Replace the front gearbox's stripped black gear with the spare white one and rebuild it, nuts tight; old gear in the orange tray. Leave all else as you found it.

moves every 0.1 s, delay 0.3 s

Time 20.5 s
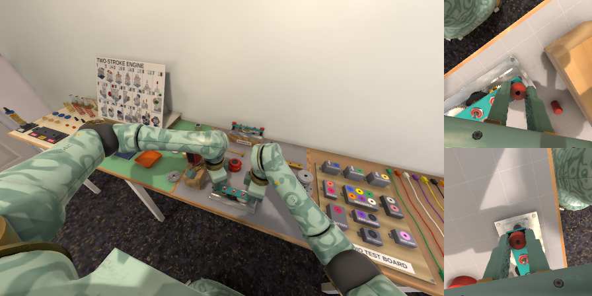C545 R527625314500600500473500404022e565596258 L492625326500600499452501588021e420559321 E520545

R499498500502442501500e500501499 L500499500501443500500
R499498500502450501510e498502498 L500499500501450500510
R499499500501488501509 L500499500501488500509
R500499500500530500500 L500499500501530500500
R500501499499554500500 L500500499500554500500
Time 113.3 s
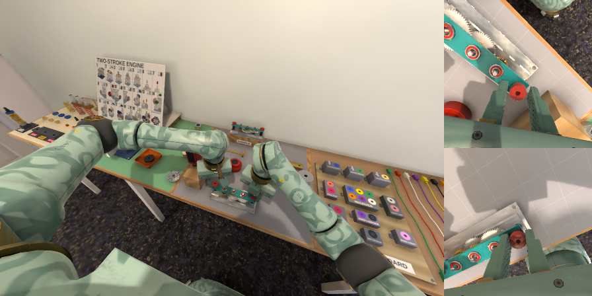C545 R527624314500600500584500445021e570593260 L492624326500600500402500481021e421557322 E520545

R500500499499559500500 L500500500500559500500
R500500499499559500500e490504497 L500500500500558500500
R500500500498559500500e497501500 L501500500500558500500
R500500500498558500500 L501500500500558501500
R500500500498559500500 L501500499500559501500
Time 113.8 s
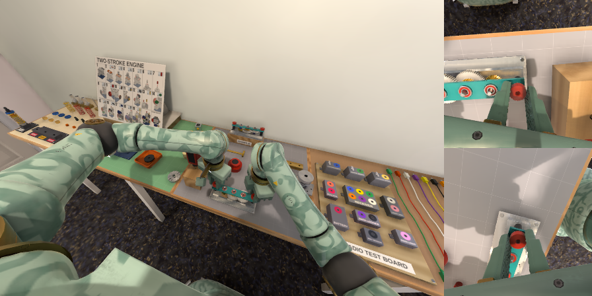C545 R527624314500600501505501400021e563597257 L492624326500600500428500569021e420559321 E520545

R500500500499551500510e502498502 L501500499500550500510
R500500500499511500509 L501500499500511500509
R500500500500469500500 L501500499500470500500
R500499500501446501500e515492506 L501499500500446500500
R500499499501442501500 L500499499500442500500
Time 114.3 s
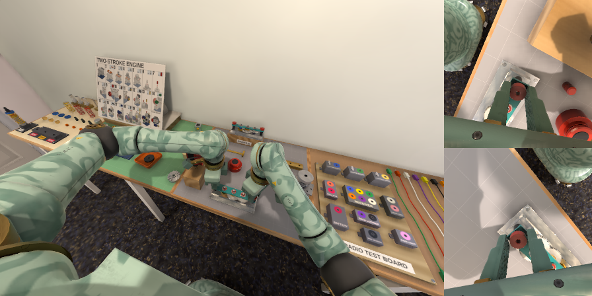C545 R527624314500600501422501438031e562597256 L492624326500600500513500599031e420562320 E520545

R500499500501442501500 L500499499501442500500e499497501
R499499499501441501500e509494505 L500500499501441499500
R500499500501442501500e505497502 L499500500500441499500
R500499499501443501500e500500500 L499499500500442500500
R500499500501442500500e499500500 L500499500500442500500
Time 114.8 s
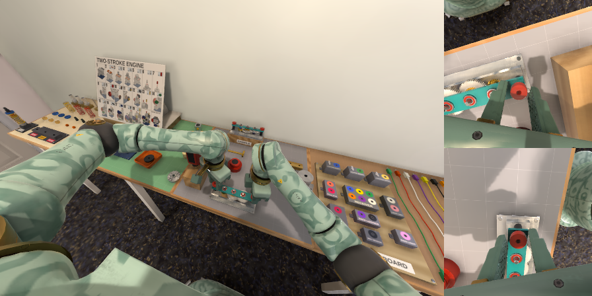C545 R527624314500600500506500400030e568594259 L492624326500600500427500569030e420560321 E520545

R500500499501449500470e497502499 L501499499500449499470
R500500500500488500500 L500499499500488499500
R500500499500530500500 L500500499500530500500
R500500499499554499500 L500500499500554500500
R500500499499559499500 L500500499500559500500
